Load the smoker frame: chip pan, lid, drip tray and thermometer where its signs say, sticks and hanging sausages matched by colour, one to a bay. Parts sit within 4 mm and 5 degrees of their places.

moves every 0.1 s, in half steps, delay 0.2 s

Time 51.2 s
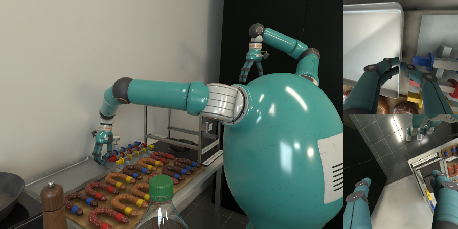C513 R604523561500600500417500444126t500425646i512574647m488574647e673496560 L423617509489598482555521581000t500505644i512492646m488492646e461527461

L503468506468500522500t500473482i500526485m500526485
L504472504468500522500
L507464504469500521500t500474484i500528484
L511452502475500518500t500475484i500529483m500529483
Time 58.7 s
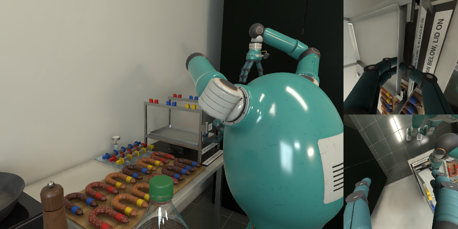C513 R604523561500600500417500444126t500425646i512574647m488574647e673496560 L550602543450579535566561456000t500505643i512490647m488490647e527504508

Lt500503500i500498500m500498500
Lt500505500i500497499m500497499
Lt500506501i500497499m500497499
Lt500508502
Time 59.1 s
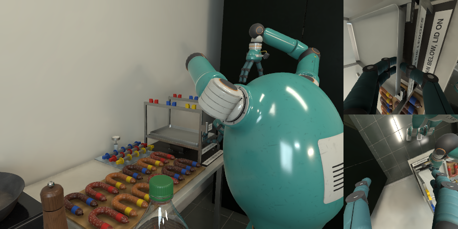C513 R604523561500600500417500444126t500425646i512574647m488574647e673496560 L550602543450579535566561456003t500507643i512487648m488487648e527504508

Li500499500m500499500
Lt500506502
Lt500506502m500501500
Lt500507503
Lt500508503
Lt500508503
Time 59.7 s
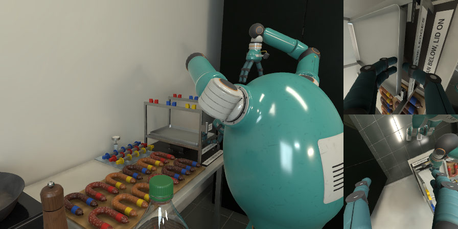C513 R604523561500600500417500444126t500425646i512574647m488574647e673496560 L549602543450579535566561456010t500512645i512485647m488485647e527504508

L501498499t500517502i500493500m500492500
L503490497t500528501i500485500m500484500
L503472497t500537499i500480500m500480500
L504454496t500536498e497462486
L499434499t500529497i500491499
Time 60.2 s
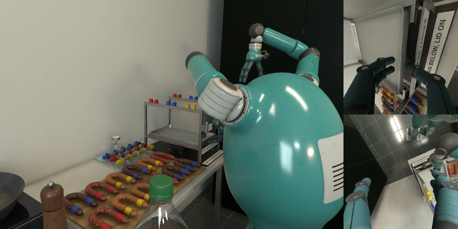C513 R604523561500600500417500444126t500425646i512574647m488574647e673496560 L549600543450579535566561456030t500523645i512476647m488476647e526503507

L490414505t500502500
L475406506t500488502
L458404510t500484502m500499500
L444406513499496499500
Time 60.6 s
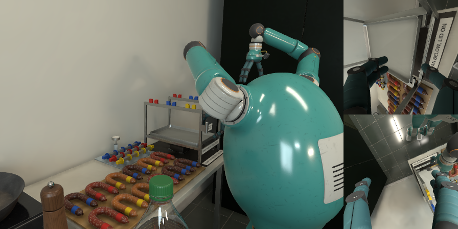C513 R604523561500600500417500444126t500425646i512574647m488574647e673496560 L548584543450579535566561456069t500551644i512464646m488465647e524493503

L434412512501494499500
L428420509507488496500
L424422508513478493500e447466445
L421428505515470490500e452472446
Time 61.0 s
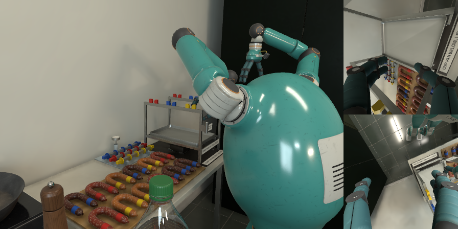C513 R604523561500600500417500444126t500425646i512574647m488574647e673496560 L535564546450579535568561459057t500538645i512464646m488464647e512482492

L417432504518468490500e450478445
L414438501519468488500e453482445
L411444498519468488500e455488446
L412452497518468490500
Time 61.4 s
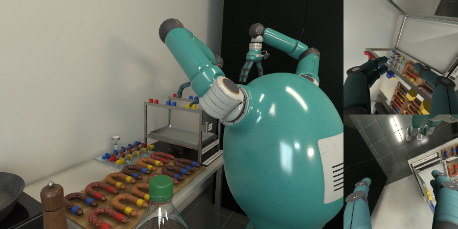C513 R604523561500600500417500444126t500425646i512574647m488574647e673496560 L518549547449579533579559482057t500538645i512464646m488464647e500476480

L411464496517468488500
L408472493518468490500
L408490490518468490500
L409510488518468490500
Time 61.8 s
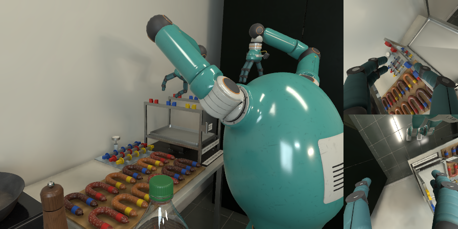C513 R604523561500600500417500444126t500425646i512574647m488574647e673495559 L498539546448580531585551510057t500538645i512464646m488464647e490474469

L409526488518468490500
L412542488519468488500e462528473
L413554490519468488500e464530474
L418562494518470490500
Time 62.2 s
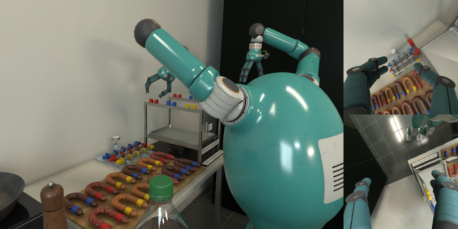C513 R604523561500600500417500444126t500425646i512574647m488574647e673495559 L478542544448580529583541537057t500538645i512464646m488464647e480479461

L419568498518470490500
L424576502518468490500
L428580506518468490500
L431582512520470491500
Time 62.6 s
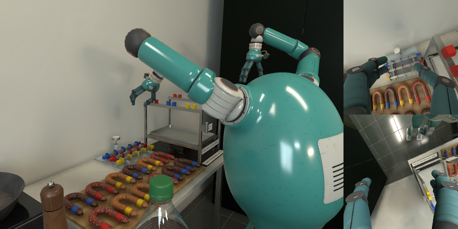C513 R604523561500600500417500444126t500425646i512574647m488574647e673495559 L460556543448581528574527561057t500538645i512464646m488464647e473487457

L433584516520470491500e485548522
L437582517518470490500e489548526
L440580517518470490500e491552527
L450564516517476491500
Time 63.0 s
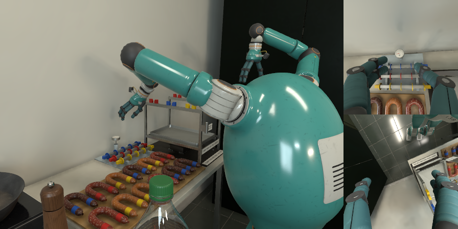C513 R604524561500600500417500444126t500425646i512574647m488574647e673496560 L445575546448581526559512580057t500538645i512464646m488464647e469498461

L465548511511484494500
L480526506506492497500
hold
L500502500
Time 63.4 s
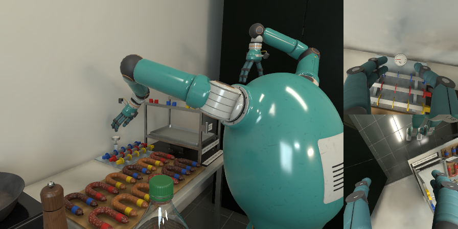C513 R604523561500600500417500444126t500425646i512574647m488574647e673496560 L436587548449582525545500589057t500538645i512464646m488464647e467508465

L500500500500500500500
L500500500
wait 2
L497510503
L493522504
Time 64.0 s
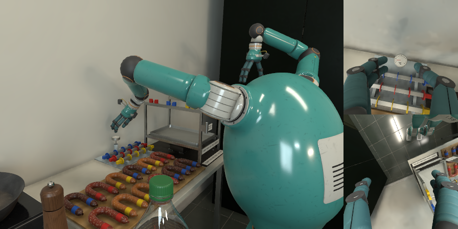C513 R604523561500600500417500444126t500425646i512574647m488574647e673496560 L435588549449582525545500590057t500538645i512464646m488464647e467509466

L487540507
L483552509
L483552509
L486542509501500501500
